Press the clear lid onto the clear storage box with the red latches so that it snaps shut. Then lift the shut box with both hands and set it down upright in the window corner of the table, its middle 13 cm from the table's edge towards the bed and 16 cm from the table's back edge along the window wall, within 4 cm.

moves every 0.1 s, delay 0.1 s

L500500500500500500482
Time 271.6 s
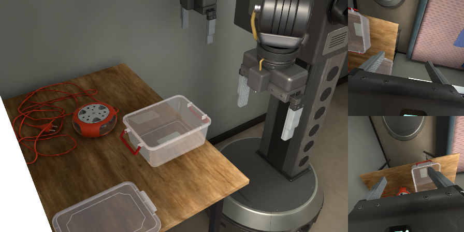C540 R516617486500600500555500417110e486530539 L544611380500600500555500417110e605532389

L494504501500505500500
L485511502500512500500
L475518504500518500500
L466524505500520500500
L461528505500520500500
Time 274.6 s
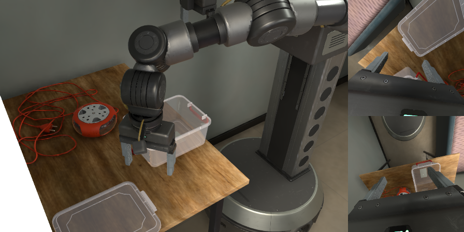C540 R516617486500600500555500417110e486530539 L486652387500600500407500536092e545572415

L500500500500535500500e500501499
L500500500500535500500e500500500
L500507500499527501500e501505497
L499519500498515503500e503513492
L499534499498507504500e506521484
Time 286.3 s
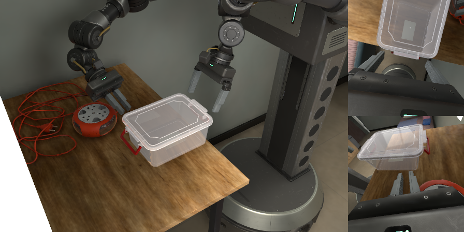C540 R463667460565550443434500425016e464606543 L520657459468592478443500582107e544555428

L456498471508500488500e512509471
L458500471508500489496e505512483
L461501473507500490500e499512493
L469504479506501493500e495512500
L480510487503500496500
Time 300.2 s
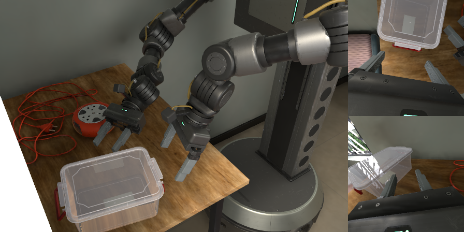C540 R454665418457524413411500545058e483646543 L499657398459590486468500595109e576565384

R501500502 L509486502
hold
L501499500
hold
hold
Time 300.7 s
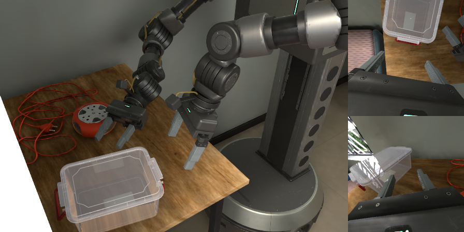C540 R455664420457524413410500545060e482646546 L503651399464593488468500595109e578560385

hold
hold
hold
hold
hold
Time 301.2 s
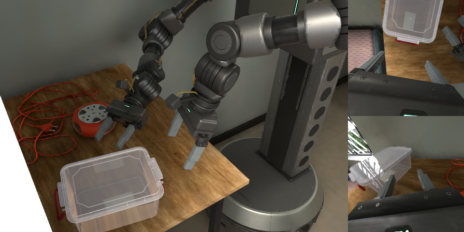C540 R454664421457524413410500545060e482646546 L503651400464593488468500595109e578560385

hold
hold
hold
hold
hold
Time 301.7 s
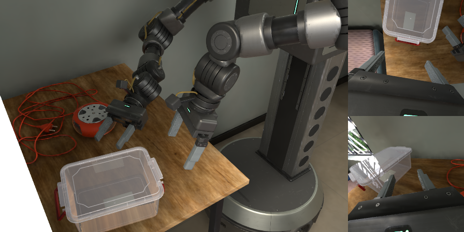C540 R454664421457524413410500545060e482646546 L503651400464593488468500595109e578560385

done
